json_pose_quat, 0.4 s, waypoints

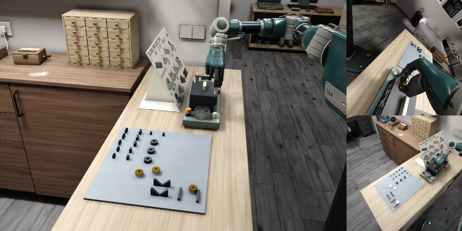R 341 -408 168, 2 0 -100, 25 97 1, 18, tips 14 30 124, 23 62 125, 7 64 125, -10 43 56, -22 42 51. Base. Camera 672 781 695, -11 -87 -49, -99 12 2
{"arm": {"position": [0.341, -0.408, 0.168], "rotation": [0.008, 0.125, 0.992, 0.003], "gripper": 0.018, "thumb": [0.014, 0.030, 0.124], "index": [0.023, 0.062, 0.125], "middle": [0.007, 0.064, 0.125], "ring": [-0.010, 0.043, 0.056], "little": [-0.022, 0.042, 0.051]}, "base": [0.000, 0.000, 0.000]}

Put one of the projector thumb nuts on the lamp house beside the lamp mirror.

{"arm": {"position": [0.344, -0.407, 0.151], "rotation": [0.009, 0.128, 0.992, 0.004], "gripper": 0.004, "thumb": [0.015, 0.043, 0.120], "index": [0.022, 0.055, 0.123], "middle": [0.006, 0.057, 0.123], "ring": [-0.011, 0.042, 0.056], "little": [-0.021, 0.041, 0.052]}}
